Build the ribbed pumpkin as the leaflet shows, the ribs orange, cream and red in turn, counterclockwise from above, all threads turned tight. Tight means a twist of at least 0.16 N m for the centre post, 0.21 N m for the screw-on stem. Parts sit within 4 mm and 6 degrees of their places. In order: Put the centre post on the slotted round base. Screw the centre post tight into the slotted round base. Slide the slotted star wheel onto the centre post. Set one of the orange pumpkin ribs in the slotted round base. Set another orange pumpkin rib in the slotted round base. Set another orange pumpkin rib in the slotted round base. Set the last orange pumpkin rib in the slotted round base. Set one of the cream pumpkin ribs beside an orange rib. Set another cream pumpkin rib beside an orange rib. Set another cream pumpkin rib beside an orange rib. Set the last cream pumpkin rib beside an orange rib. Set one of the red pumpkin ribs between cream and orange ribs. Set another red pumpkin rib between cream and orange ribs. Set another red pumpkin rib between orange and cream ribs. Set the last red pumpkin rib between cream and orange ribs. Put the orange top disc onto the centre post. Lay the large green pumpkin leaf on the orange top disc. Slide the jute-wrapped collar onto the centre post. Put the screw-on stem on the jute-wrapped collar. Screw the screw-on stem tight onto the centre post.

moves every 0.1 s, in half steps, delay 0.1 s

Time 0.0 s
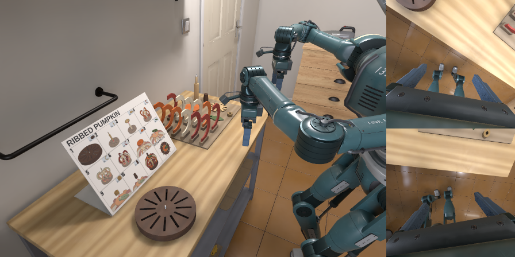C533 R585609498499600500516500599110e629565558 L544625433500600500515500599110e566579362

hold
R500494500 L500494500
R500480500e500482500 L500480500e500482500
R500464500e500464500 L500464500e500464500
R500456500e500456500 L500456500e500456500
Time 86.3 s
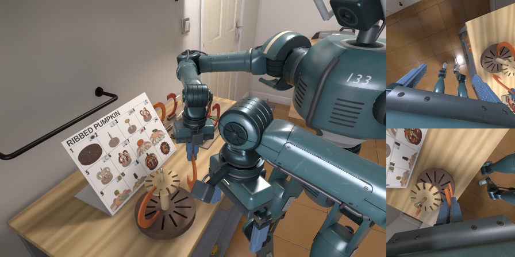C533 R496625397492600504591506542006e493575468 L517601325500600500451500587110e581562288

R497502431509424499500
R495510443510434502500
R490536469511456506500
R484558492509478512500
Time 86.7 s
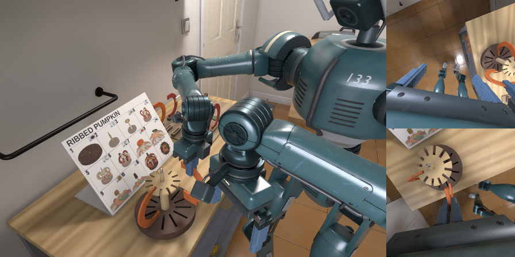C533 R495626384490599507557500582006e492575454 L517601325500600500451500587110e581562288

R485558507508492513500
R488546510507498511500e502510494
R494526506e501502498
hold
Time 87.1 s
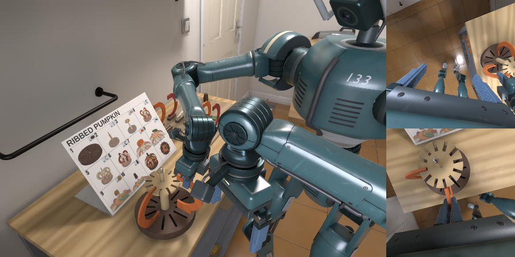C533 R492638385481597512552499585006e492577452 L517601325500600500451500587110e581562288

hold
hold
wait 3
R494504500
R488510498
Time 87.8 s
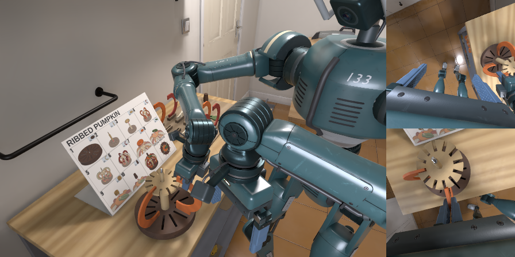C533 R492638385481597512552500585006e492578452 L517601325500600500451500587110e581562288

R486512497
R489510496
R492508497
R498508499
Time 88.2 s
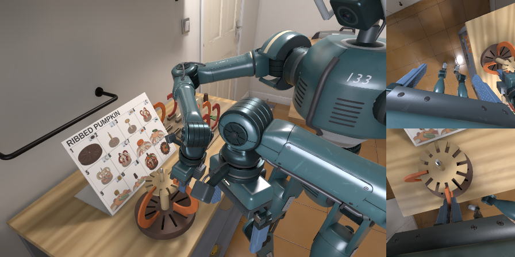C533 R489640384481597512552499585006e492578452 L517601325500600500451500587110e581562288

R500506500
R500504500
hold
R500504500
hold
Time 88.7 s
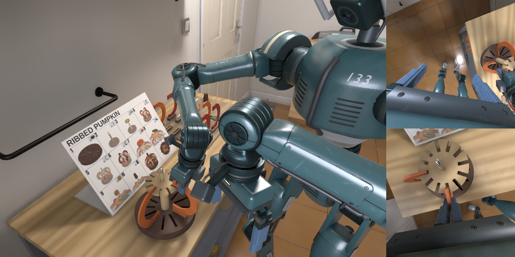C533 R489641384481597512552499585006e492579452 L518601325500600500451500587110e581562288

hold
R501502503
R502500505
R502500505
hold
R500502500
